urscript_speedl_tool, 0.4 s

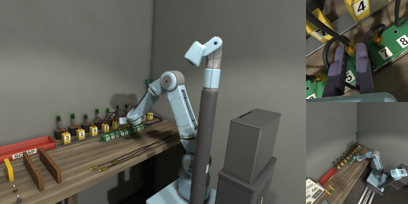R -146 431 1189, -30 49 82, 94 0 35, 13. Base. Camera 510, 1 23 97, 100 -5 0

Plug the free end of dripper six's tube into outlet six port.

speedl(in_tool([0.000, 0.000, 0.000, 0.00, 0.00, 0.00]), a=5)
rq_move(254)
set_base([0.000, 0.000, 0.000])
